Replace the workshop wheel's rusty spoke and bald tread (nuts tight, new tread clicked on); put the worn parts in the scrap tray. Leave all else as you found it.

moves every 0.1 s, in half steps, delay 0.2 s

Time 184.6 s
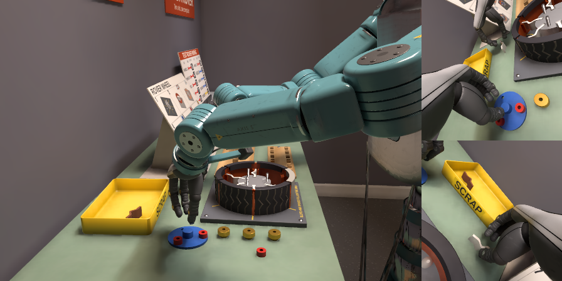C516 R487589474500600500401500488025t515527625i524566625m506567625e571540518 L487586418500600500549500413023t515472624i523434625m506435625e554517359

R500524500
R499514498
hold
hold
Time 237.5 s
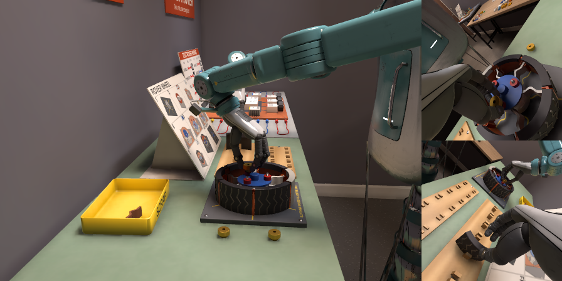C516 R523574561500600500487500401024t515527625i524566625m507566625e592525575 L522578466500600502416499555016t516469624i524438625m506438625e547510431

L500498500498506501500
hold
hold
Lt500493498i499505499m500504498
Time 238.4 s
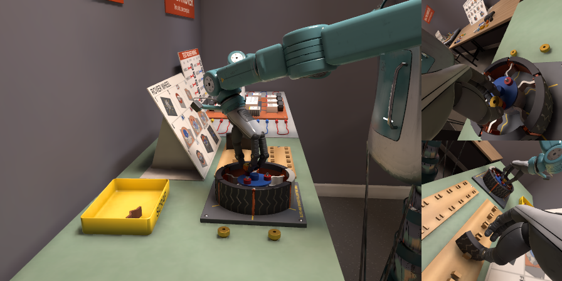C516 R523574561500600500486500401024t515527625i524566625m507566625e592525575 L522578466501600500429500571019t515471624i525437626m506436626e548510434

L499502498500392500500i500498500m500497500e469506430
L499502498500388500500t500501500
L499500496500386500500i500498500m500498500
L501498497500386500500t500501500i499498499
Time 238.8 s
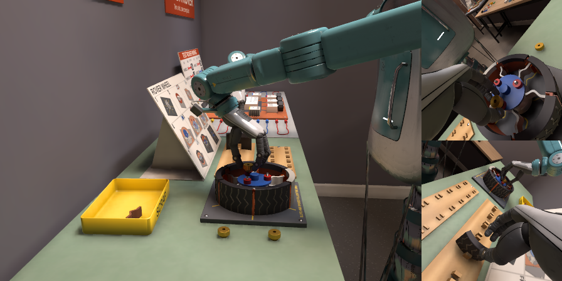C516 R523574562500600500486500401024t515527625i524566625m507566625e592525575 L522578466500600501403500525024t515473624i525434626m506434626e546511428

L501498497502386499500e492516364
L502500499502388499500i499499500
L502500499502390499500
L502502499502392499500e513496395
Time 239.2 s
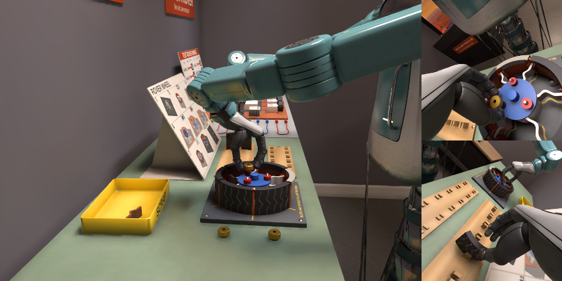C516 R523574561500600500486500401024t515527625i524566625m507566625e592525575 L522577465499600499422499437027t515474624i524432625m506432626e541515395

L501500497503402501500
L502500499503412501500
L504500501502418499500e513494456
L504500501502422499500
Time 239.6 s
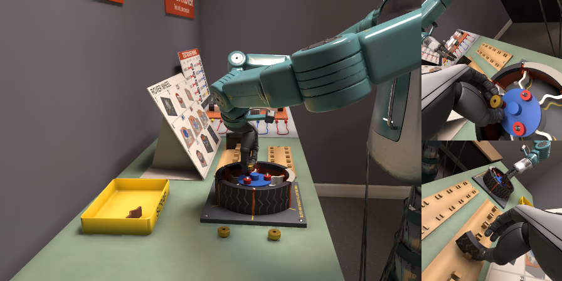C516 R523574561500600500486500401024t515527625i524566625m507566625e592525575 L522578465499600498478498403028t514474624i524431626m506432626e543514380

L504500501502422499500
L503502501502418499500
L500502500501404502500
L498500501501392502500t501501501
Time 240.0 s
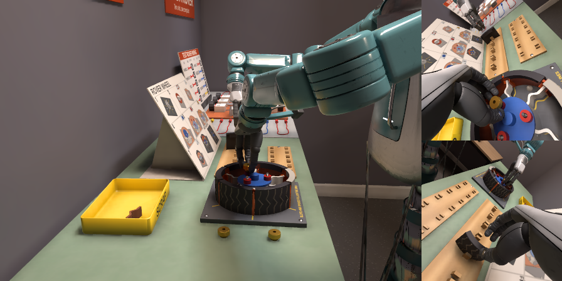C516 R523574561500600500486500401024t515527625i524566625m507566625e592525575 L523578465500600499541499409028t514474624i524431626m506432626e546517374

L498500501501386502500
L499500503501384502500
L499500503498384501500e509546600
L500500500498400501500
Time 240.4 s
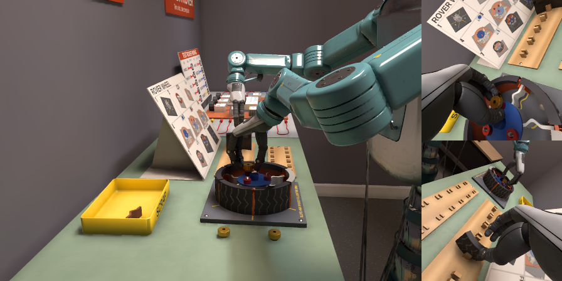C516 R523574561500600500487500401024t515527625i524566625m507566625e592525575 L523578465501600500589499454029t515475625i524431626m506432626e549526380

L502500499498440501500
hold
hold
hold
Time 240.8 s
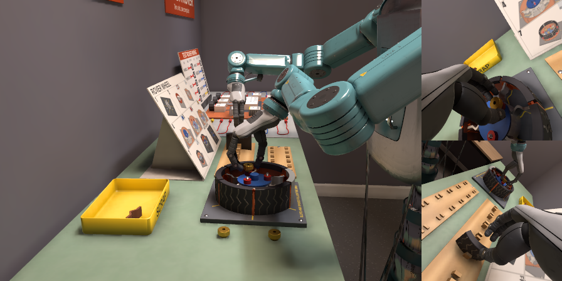C516 R523574562500600500486500401024t515527625i524566625m507566625e592525575 L522577466500600501598500520029t515475625i524431626m506432626e551534397

L501500502498502501500t500497500i500502500m500502500
L500500500498504501500t500493500i500505500m500506500
L500500500500506500500i500505500
L500500500500512500500t500494500i500506500m500506500
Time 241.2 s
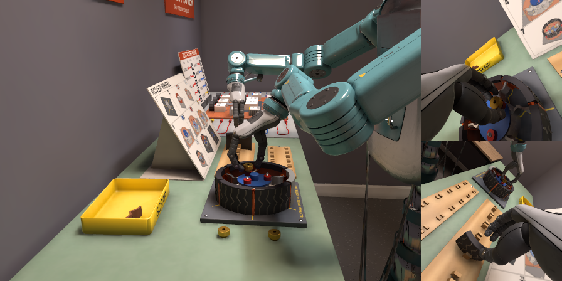C516 R523574561500600500486500401024t515527625i524566625m507566625e592525575 L522577466500600500598500520028t515475625i523432626m506432626e551534397

L500502500500548500500t500498499i500503500m500502499
L500502500499588498500t500492498i500503499m500504498e486464418
L499502498499610498500t501486496i499504498m500506497
L499500498500614500500t501482494i499506497m500508496
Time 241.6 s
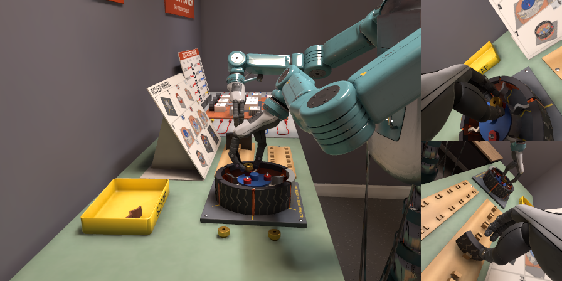C516 R523574562500600500486500401024t515527625i524566625m507566625e592525575 L522577466500600499600500504019t515471625i524437626m506437626e550533393

L502500499502612499500i499506498m500508497e490442430
L500500500501608497500i499507498
L500500500501596497500m500509497e477430480
L500500500502584499500
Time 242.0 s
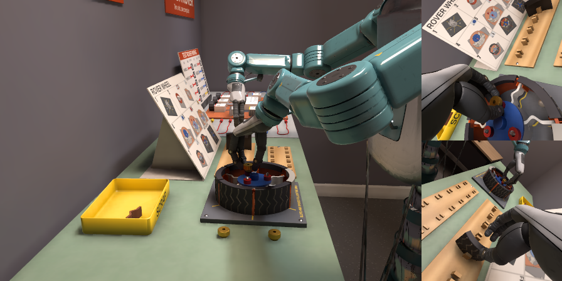C516 R523574561500600500486500401024t515527625i524566625m507566625e592525575 L523578465500600499565499424017t516469624i524437625m506437625e547519374

L498500501502576499500
L498500501500574500500
L498500501500576500500
L498500501500578500500
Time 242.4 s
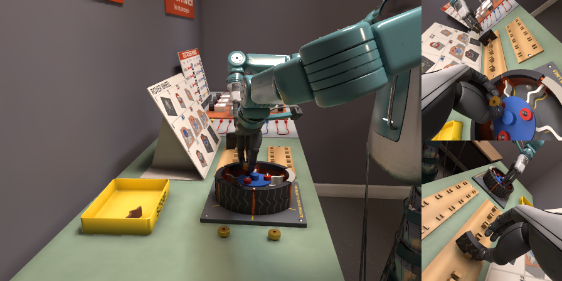C516 R523574561500600500486500401024t515527625i524566625m507566625e592525575 L522578465499600499517500401017t516469624i524437625m507437625e544510375

L500500500499590498500
L500500500499604498500
L501500502500614500500
L501500502500616500500
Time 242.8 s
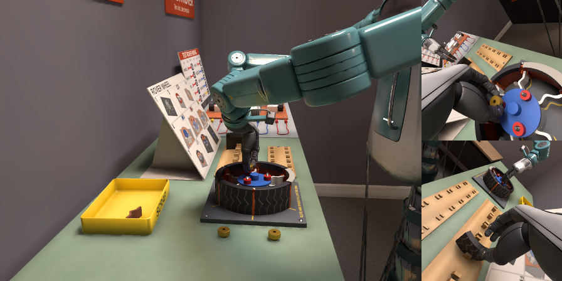C516 R523574561500600500486500401024t515527625i524566625m507566625e592525575 L522578465499600500460499408017t517469624i524437625m507437626e542513384

L501500502498614501500
L501500502498614501500
L503500501496616501500
L503500501496616501500
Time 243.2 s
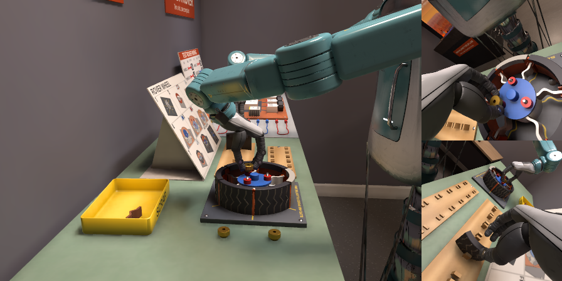C516 R523574561500600500487500401024t515527625i524566625m507566625e592525575 L522578465500600502403500476017t517469624i524437625m507437626e542513415

L503498501496614501500e534482592
L502498499496610501500
L502500499498574501500t498484496i499508498
L502500499498530501500
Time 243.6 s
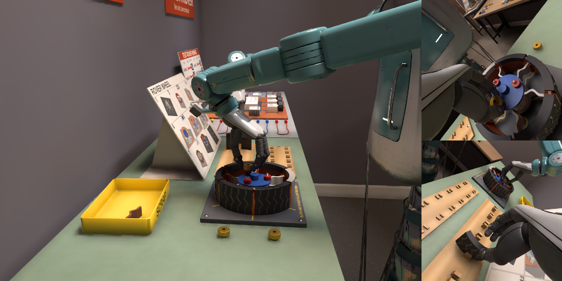C516 R523574562500600500487500401024t515527625i524566625m507566625e592525575 L522578466500600502411500546017t517469624i524437625m507437626e547510431

L500500500498506501500
Lt499488497i499505499m499506498
hold
hold
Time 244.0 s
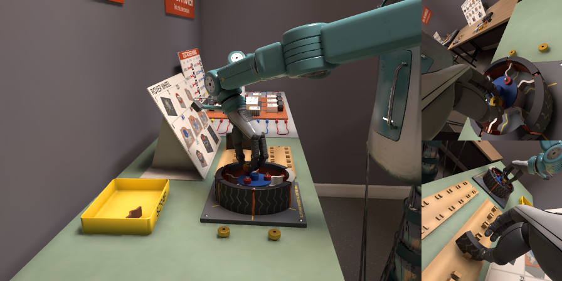C516 R523574561500600500486500401024t515527625i524566625m507566625e592525575 L522578466500600501431500572017t515469625i524438625m507437626e548509434

L502500499500498500500t500493498i499503499m500504498
L503500501500496500500t500499500i500501500m501500500
L501500502500496500500t500501500i500499500m500499500
L501500502500488500500t500501500i500498500m500498500
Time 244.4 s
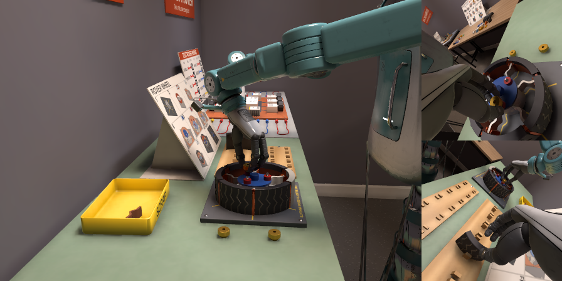C516 R523574561500600500486500401024t515527625i524566625m507566625e592525575 L522578465500600500430500572018t515470625i524437626m506437626e548509434

L500500500500452500500t500502500i500498500m500498500
L499500498500412500500t500502500i500497500m500497500
L499502498500390500500t500505500i500495500m500496500
L499502498500386500500t500503499
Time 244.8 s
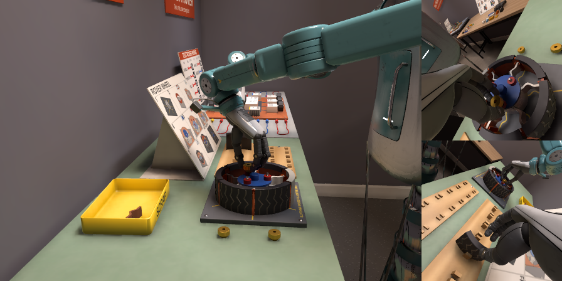C516 R523574562500600500486500401024t515527625i524566625m507566625e592525575 L522578466500600501415500553022t515472625i524435626m506435626e548510434

L499500498500386500500i499499499e467516376
L499498498502388499500i499501500
L501498497502388499500m500500499
L501498497502386499500e504514368
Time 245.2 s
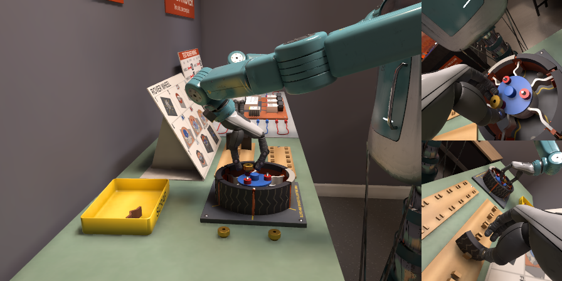C516 R523574561500600500486500401024t515527625i524566625m507566625e592525575 L522578466499600499403499474029t515475624i524431625m506431626e542513415

L501498497502388499500
L500500500503392501500
L502502499503402501500e514490418
L502500499502412499500
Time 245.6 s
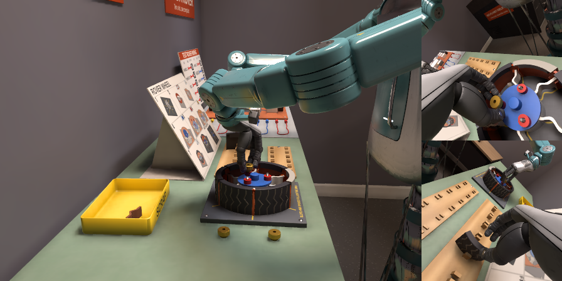C516 R523574561500600500486500401024t515527625i524566625m507566625e592525575 L522578465499600499461498408029t515475624i523432626m506431625e543516384

L502500499502418499500e513498456
L504500501503420501500
L504500501502420499500t501500500
L507502502502414499500
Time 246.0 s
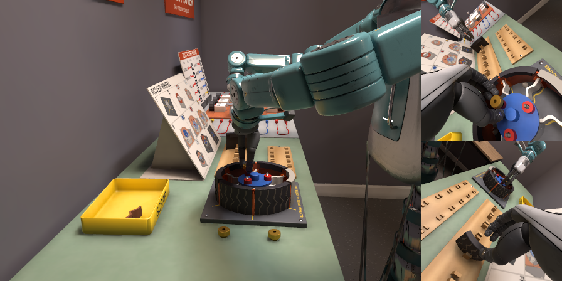C516 R523574561500600500486500401024t515527625i524566625m507566625e592525575 L522578465499600499515499401028t513475624i523432626m506431625e545514376

L503502501500402500500t503500501
L501502502501390502500
L498502501501386502500
L498500501501386502500e509552585
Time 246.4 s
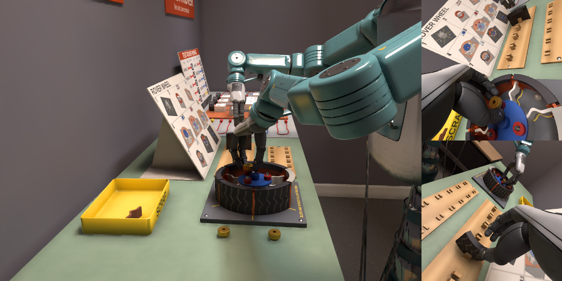C516 R523574561500600500486500401024t515527625i524566625m507566625e592525575 L523578465501600499572499431028t515475624i523432626m506431625e548522375

L500500500498386501500t499500500
L503500501498402501500
L504500501496444501500
hold
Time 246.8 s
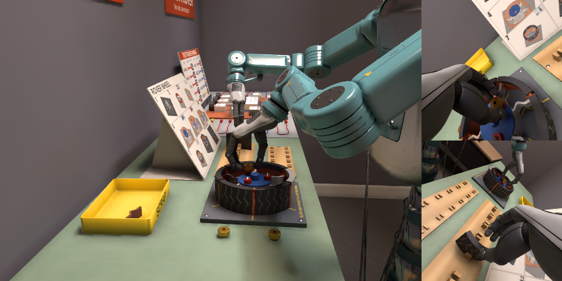C516 R523574561500600500486500401024t515527625i524566625m507566625e592525575 L522578466501600501600499505028t516474625i523432626m506431625e551533390

L501502497498498501500
hold
Lt500497500i500503500m500501501
Lt500494500i500506500m500507501
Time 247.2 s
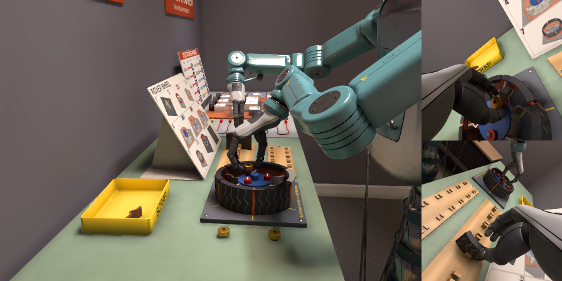C516 R523574561500600500486500401024t515527625i524566625m507566625e592525575 L523578465500600500598500520028t515474625i523432626m506431625e552536398

L500500500500504500500i500506500m500505500
Lt500494500i500506500m500506500
L500500500500508500500t500496499i500503499m500502499
L500500500499540498500t500491497i499504498m500504498e490482461
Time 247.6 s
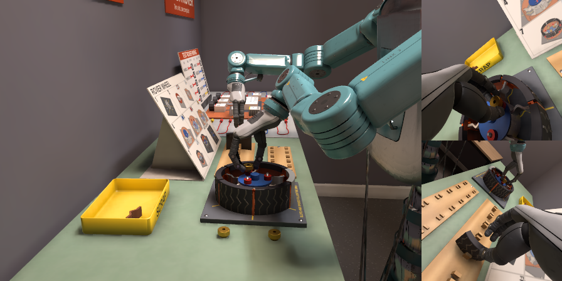C516 R523574561500600500486500401024t515527625i524566625m507566625e592525575 L523578465500600500598500519020t515471625i524436626m506436626e552536397

L500500500499582498500t501486495i499507497m500506497
L500500500500606500500t501485495
L500500500500614500500i499507498m500506498e490448411
L500498500502614499500
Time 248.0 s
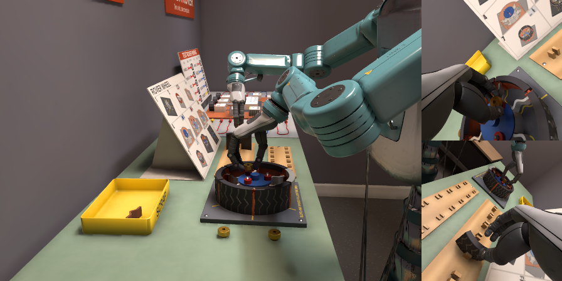C516 R523574561500600500486500401024t515527625i524566625m507566625e592525575 L523578465500600499598499480017t515469624i524437625m506437625e551532389

L500500500501610497500
L500500500501600497500e477430474
L500498500502588499500
L498498501502580499500
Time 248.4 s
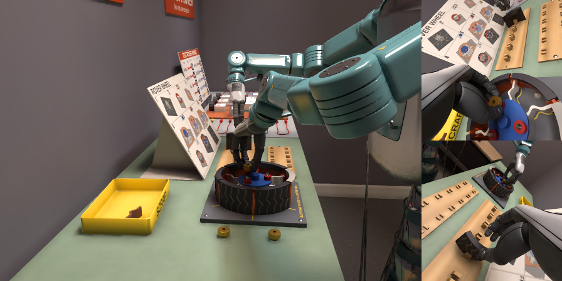C516 R523574561500600500486500401024t515527625i524566625m507566625e592525575 L523578465500600499553499415017t515469624i524437625m506437625e548521375

L498500501500576500500
L498500501500578500500
L498498501500580500500
L500498500499592498500
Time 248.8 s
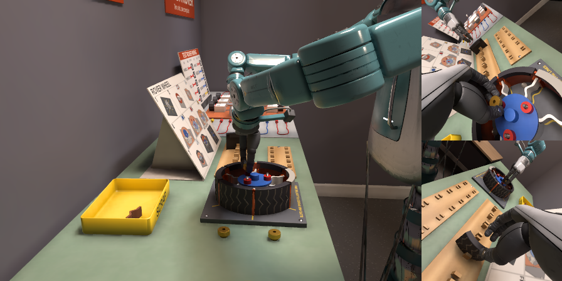C516 R523574561500600500486500401024t515527625i524566625m507566625e592525575 L522578465499600499498499400017t516469624i524437625m506437625e544512376

L501500502499606498500
L501500502499614498500
L501498502500614500500e492490626
L501500502500614500500
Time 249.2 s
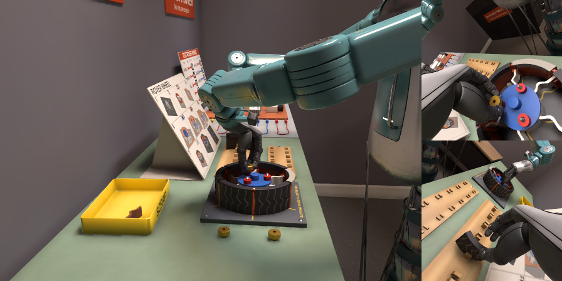C516 R523574561500600500486500401024t515527625i524566625m507566625e592525575 L522578465499600500427500431017t516469624i524437625m506437625e541515395

L501500502498616501500
L503500501496616501500
L503498501496614501500
L503498501496614501500
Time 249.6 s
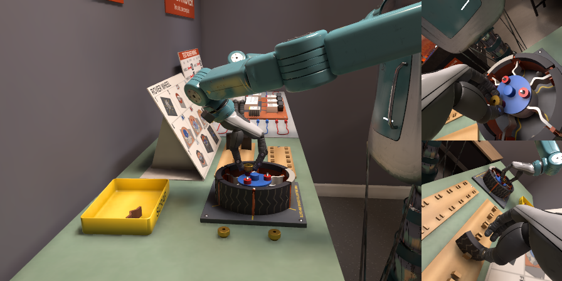C516 R523574561500600500486500401024t515527625i524566625m507566625e592525575 L522578465500600502400500497017t516469624i524436626m506437625e542512415

L503498501496610501500
L502498499498574501500
L502498499498532501500
hold
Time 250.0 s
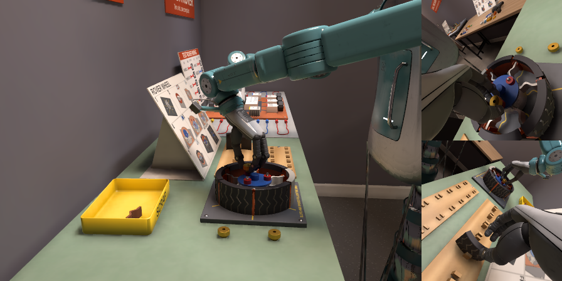C516 R523574562500600500487500401024t515527625i524566625m507566625e592525575 L522578466500600501429499570017t516469624i524437626m506437625e548510434

hold
hold
hold
L500500500500498500500t500493498i499505499m500504499
L500500500500496500500t500499500i500501500m500501500
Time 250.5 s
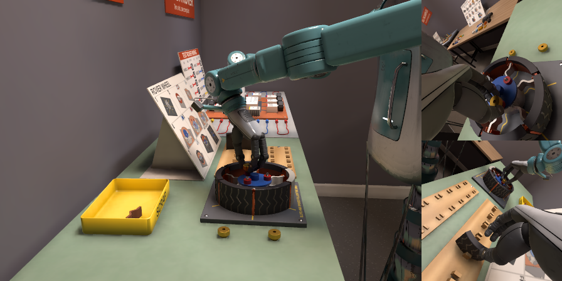C516 R523574561500600500486500401024t515527625i524566625m507566625e592525575 L522578466500600501431500573017t516469624i524437625m506437625e548510434

L500498500500494500500t500501500i500499500m500499500
L500500500500488500500t500501500i500498500m500498500
L500500500500452500500t500501500i500497500m500498500
L500500500500412500500t500502500i500497500m500497500
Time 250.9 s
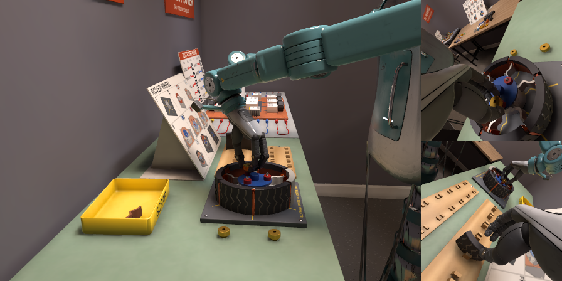C516 R523574561500600500486500401024t515527625i524566625m507566625e592525575 L522578466500600501429500570020t516471625i524436626m506436626e549510434

L499502498500390500500t500503500i500496500m500497500e470506434
L499502498500388500500
L499498498500388500500
L501498497502386499500
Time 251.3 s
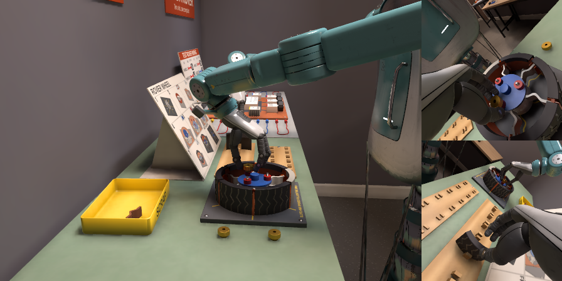C516 R523574561500600500486500401024t515527625i524566625m507566625e592525575 L522578466499600500401499515026t516473625i524432626m506432626e546511428

L501500497502386499500i500501500e491518360
L500500500502386499500t499500500
L502500499502386499500
L502500499503388501500e516498392
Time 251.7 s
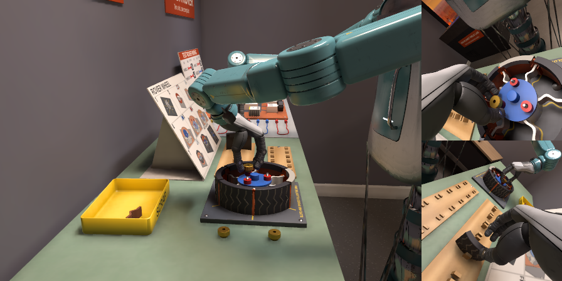C516 R523574561500600500486500401024t515527625i524566625m507566625e592525575 L522578465499600499429498430027t516474624i524432626m506432626e541516395

L502500499503400501500
L503498501504412501500
L503498501504418499500e514500458
L504500501502420499500
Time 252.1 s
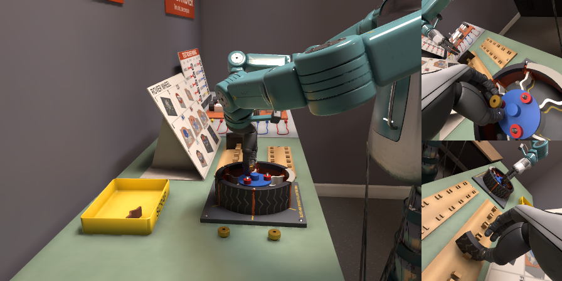C516 R523574561500600500486500401024t515527625i524566625m507566625e592525575 L522578465499600498487498401027t515474625i524432626m506432626e544515380

L504502501502420499500t501501500
L506502500500414500500t504502500
L504502501500400500500
L503502501500390500500t504504501
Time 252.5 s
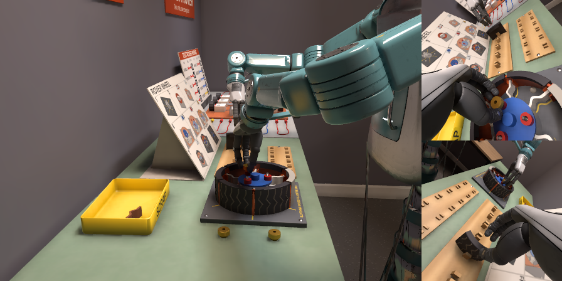C516 R523574561500600500486500401024t515527625i524566625m507566625e592525575 L522578465500600499544500410025t512472624i524432626m506432626e546516374

L500502500501386502500
L498500501499384503500t501501501e511552587
L500500500498384501500t499499500
L503500501498406501500
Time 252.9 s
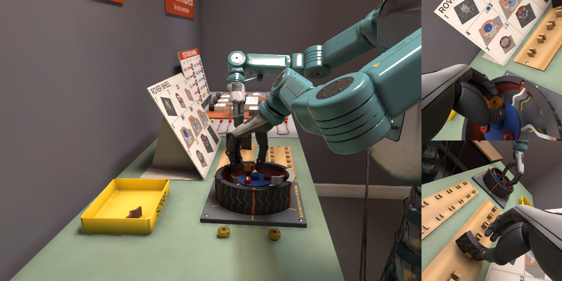C516 R523574561500600500486500401024t515527625i524566625m507566625e592525575 L522578465500600500597500477029t517476625i524432626m506432626e550531386

L504502501498450501500
hold
L501502497498498501500t499500500
hold
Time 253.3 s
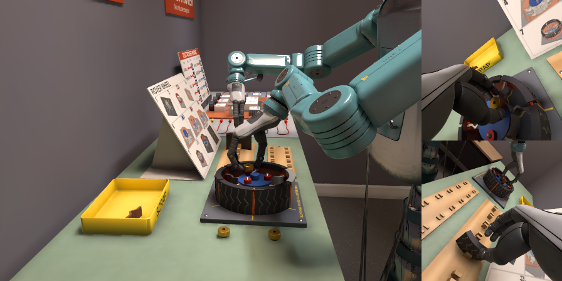C516 R523574561500600500486500401024t515527625i524566625m507566625e592525575 L522578466500600500598500520028t516475625i524432626m506432626e552536397

Lt500497500i500503500m500503500
L501500502500502500500t500494500i500506500m500506500
L500500500500504500500i500506500
L500500500500506500500t500495500i500506500m500506500
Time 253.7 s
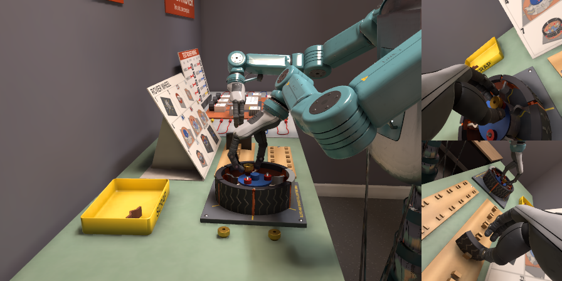C516 R523574561500600500486500401024t515527625i524566625m507566625e592525575 L522578466500600500598500520025t515473625i524433626m506433626e552536397

L500500500499510498500t500497499i499502499m500503499
L500500500499544498500t500492497i499504498m500504497e487480460
L500500500500582500500t501486495i499506497m499506496
L501500497500604500500t501486496i499506498m499507497
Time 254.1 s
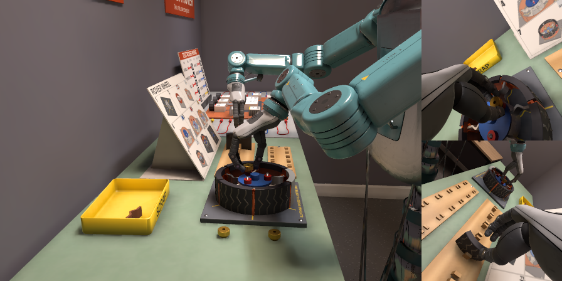C516 R523574562500600500486500401024t515527625i524566625m507566625e592525575 L522578466501600500600499506019t516471625i524437625m507437626e551534394

L501498497500610500500t500486496e491450413
L499498498500612500500
L499500498502612499500t499488496
L499500498502600499500e479432473
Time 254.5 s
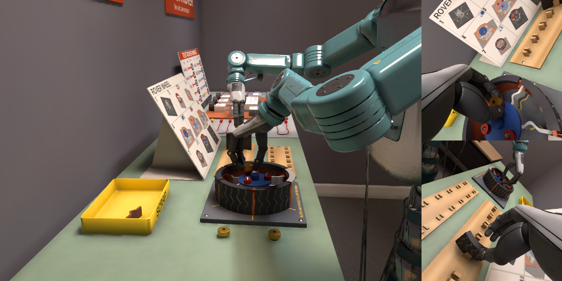C516 R523574562500600500486500401024t515527625i524566625m507566625e592525575 L523578466500600498575499434017t517469624i524438625m506437625e549524377

L497498499502586499500
L497498499501578497500
L497498499499576498500t498488497
L496498501500576500500
